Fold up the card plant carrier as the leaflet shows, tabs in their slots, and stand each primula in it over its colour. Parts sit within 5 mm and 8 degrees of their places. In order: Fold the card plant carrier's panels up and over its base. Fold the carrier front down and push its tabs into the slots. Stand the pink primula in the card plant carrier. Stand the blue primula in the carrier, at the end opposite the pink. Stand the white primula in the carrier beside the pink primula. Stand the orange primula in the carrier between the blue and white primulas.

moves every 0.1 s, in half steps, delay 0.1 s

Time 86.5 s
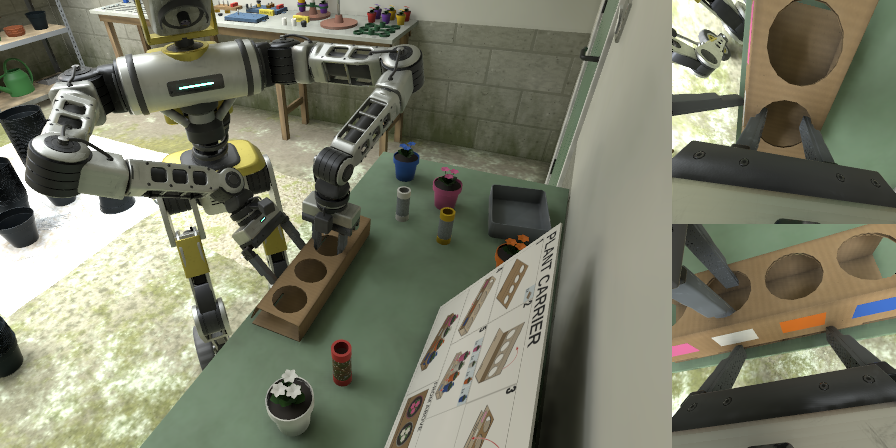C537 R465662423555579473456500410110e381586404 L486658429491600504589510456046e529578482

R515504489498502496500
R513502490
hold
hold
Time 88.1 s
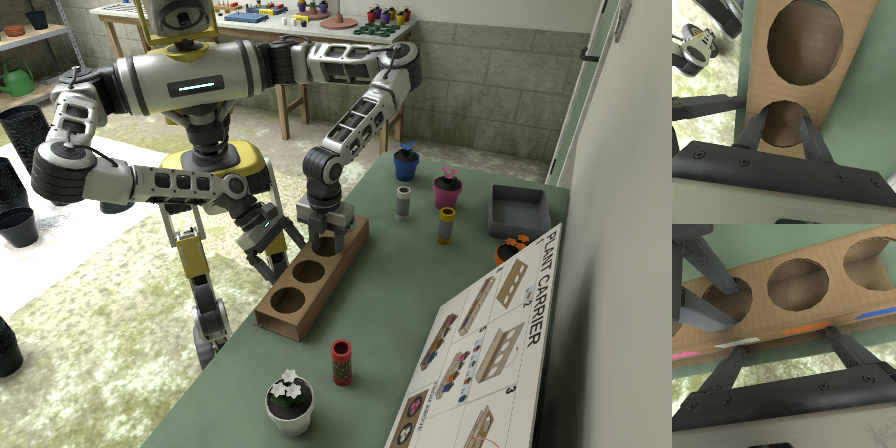C537 R468664422557577473457500410110e381588404 L485659429499600500590501456046e528577481

L497524503
hold
hold
hold
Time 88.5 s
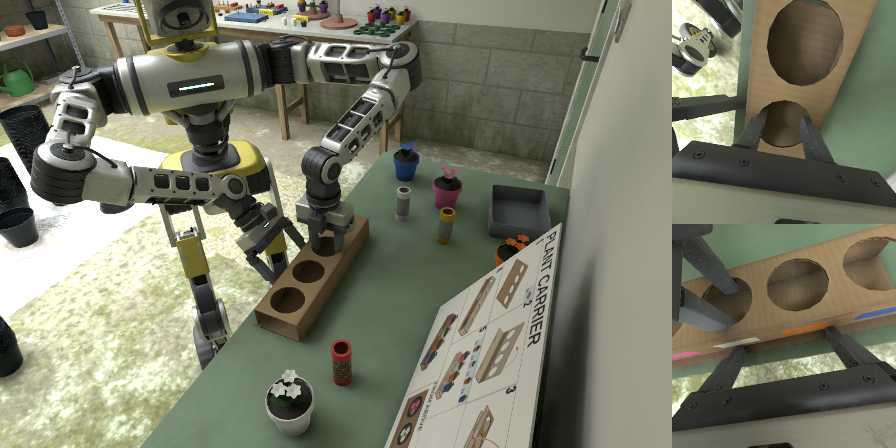C537 R468664422558577472457500410110e381589404 L485659429500600500590500456046e528577480

L499514502502500501500
L499506502505500507500
R505494494 L497502503507500514500
R503492497 L496500505509502515500
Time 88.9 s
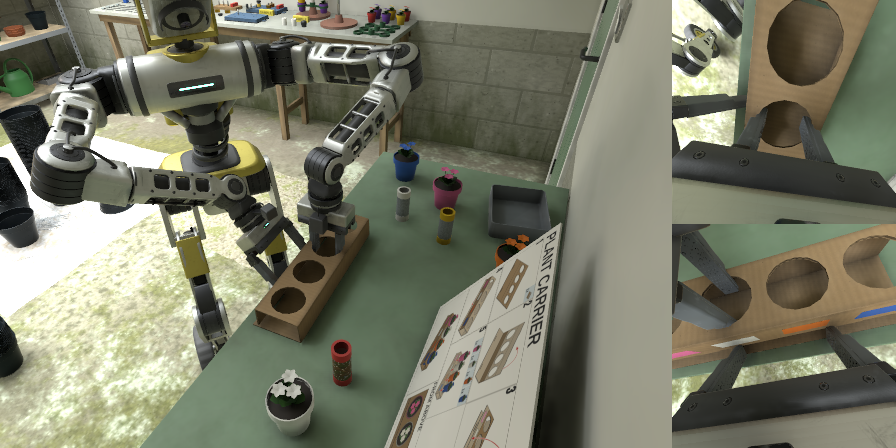C537 R468664422558577472457500410110e381589404 L486658429497600501590503457046e528577481

L496502505507502511500
R504496495
hold
hold
R509500492 L497508503500500500500
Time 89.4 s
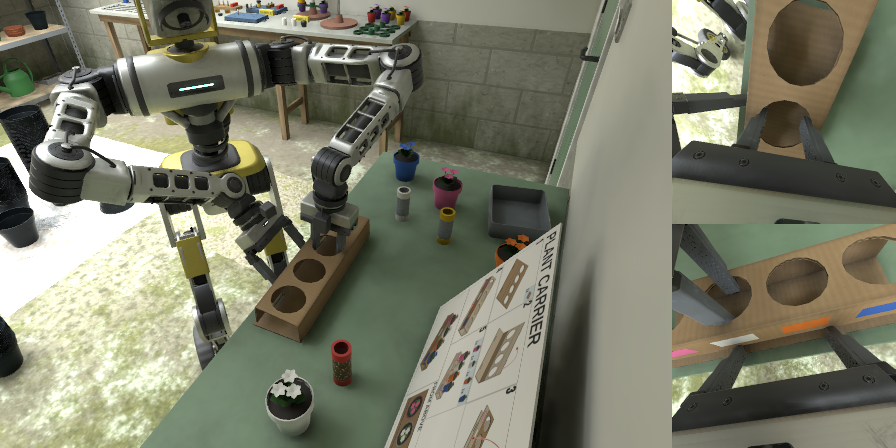C537 R467663422558577472457500410110e381588404 L486658429492600504590509457046e529578482

R512502492 L500508503498500496500
R512504492 L499510502497502495500
R509502492 L497510503498502496500
L495510503498502496500
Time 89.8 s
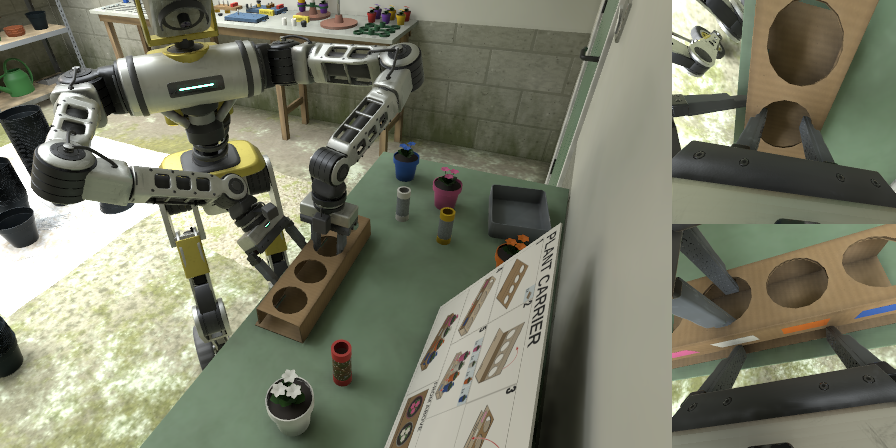C537 R468664422558577472457500410110e381589404 L486658428496600502590505457046e529577481

L496510505500502497500
L497512503500502497500
R507498495 L497514503500502497500
L497516503498502496500
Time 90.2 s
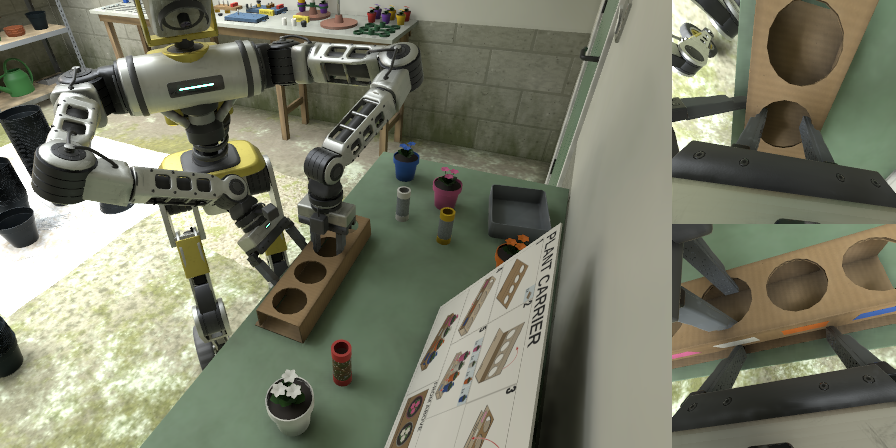C537 R468664422558577472457500410110e381589404 L486659428500600500590500457046e528577481

L497520503498502493500
L497522503
hold
hold
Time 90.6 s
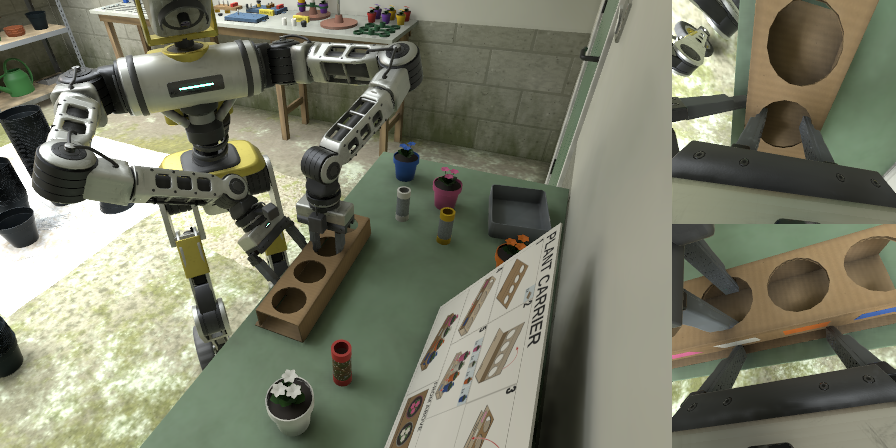C537 R469664422558577472457500410110e382589404 L486658428502600499590498457046e528576480

L499514502502500501500
L499506502503500505500
R505494494 L497500503505500509500
R501492496 L496498505507500514500
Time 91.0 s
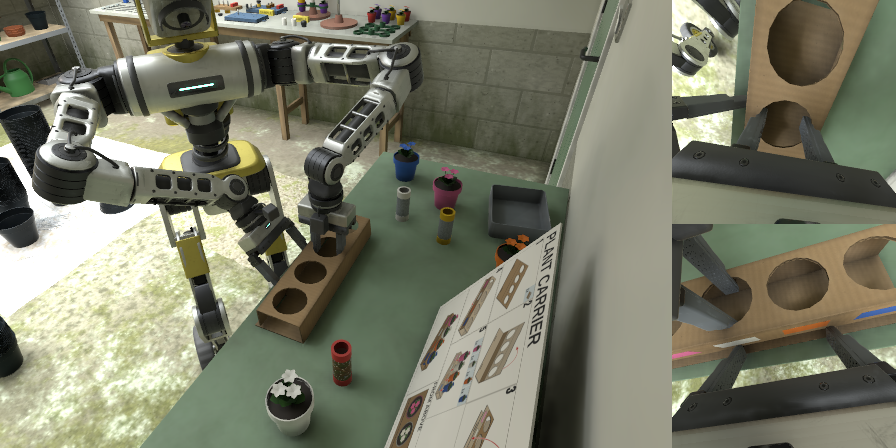C537 R469664422558577472457500410110e382589404 L486659428499600500590501457046e528577481

R503492497
hold
L496502502
hold
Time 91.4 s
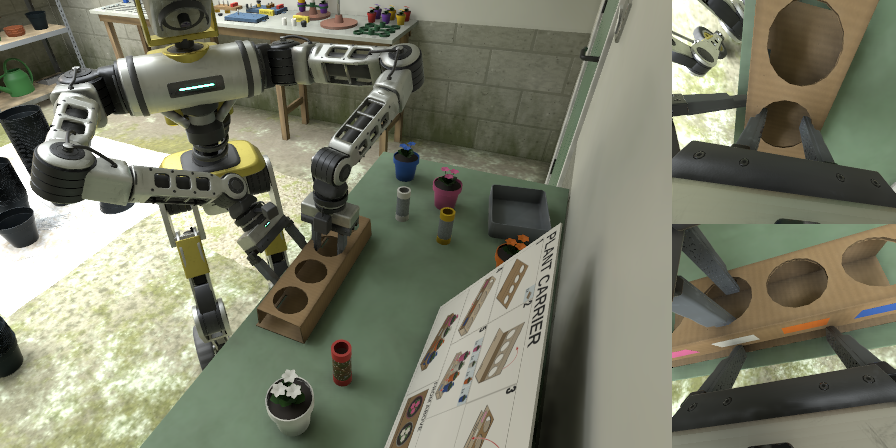C537 R468663422558577472457500410110e381588404 L486658428494600503590507457046e529578482

hold
R508502494 L499504502500500497500
R509504492 L503506500498500493500
L502508501498500493500
L499508502498500496500
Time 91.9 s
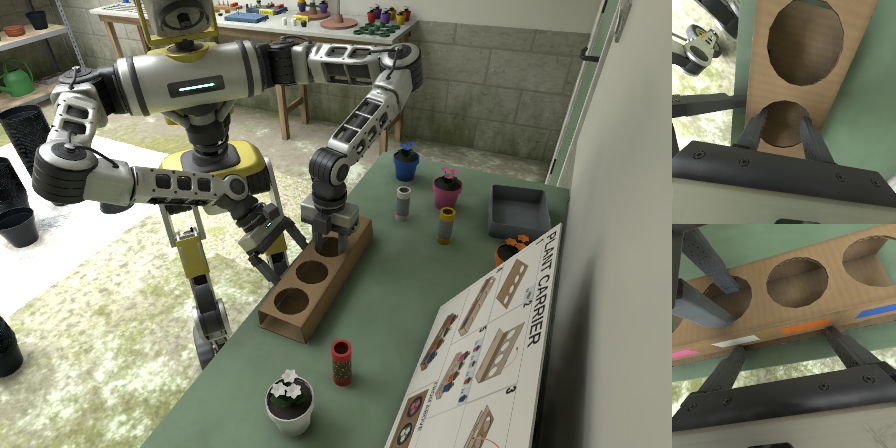C537 R469664421558577472457500410110e382589404 L487658428497600501590503457046e529577481

L497508503498500496500
L497510503498500496500
L499514502498500496500
R505500494 L499518502499500494500
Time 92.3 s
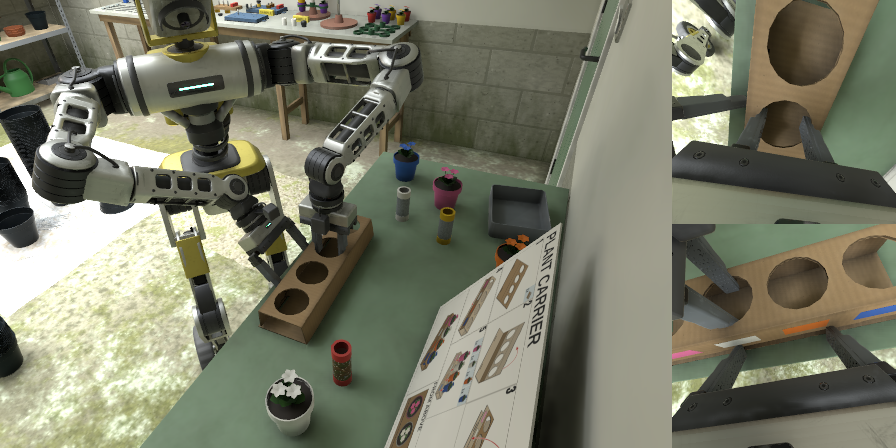C537 R469664422558577472457500410110e382589404 L487659428501600499590499457046e528577481

L500520503
hold
hold
L499520502498500496500
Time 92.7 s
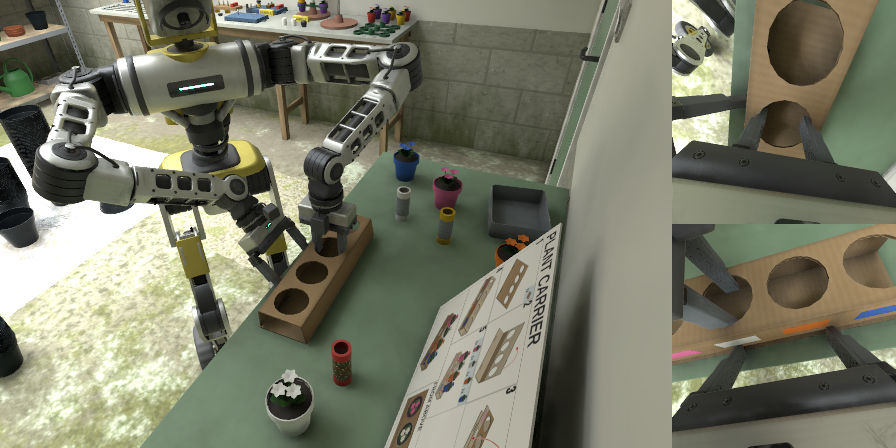C537 R469664422558577473457500410110e382589405 L487659428501600499590499457046e528577481

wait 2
L500514503502500501500
L500506503505500507500e500496500
R504494495 L499500502507500511500e502498501
R503492497 L496498502507500514500
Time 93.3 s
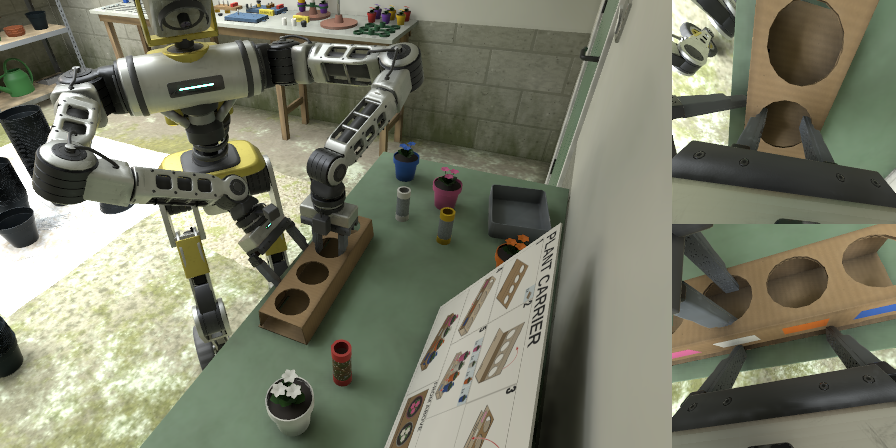C537 R469664421558577473457500410110e382589405 L487659428498600501590502457046e528577481

L495500503505500509500
R502498494 L496502505503500505500
hold
hold
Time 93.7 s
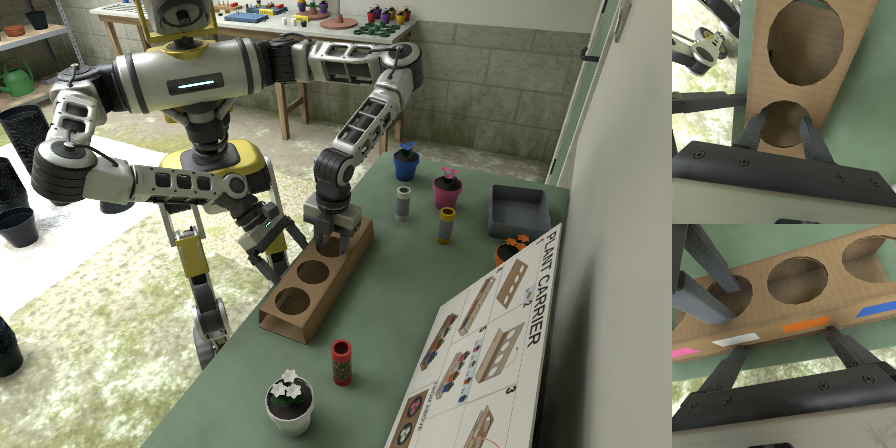C537 R469663422558577473457500410110e381588404 L487658428492600503590508457046e529577482

R515502491 L502504501500500500500
R524504486 L504506498498500496500
R521502487 L503506500497500495500
R512500489 L497506500498500496500
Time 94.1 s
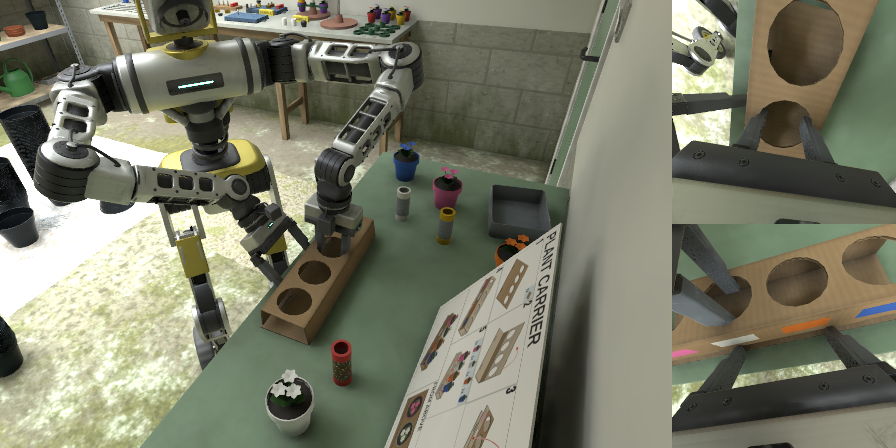C537 R471664421558577473457500410110e383588405 L489658427494600503590506457046e529577482

L496506502498500496500
R507498495 L495506503498500496500
L495508503498500496500
L495510503498500496500
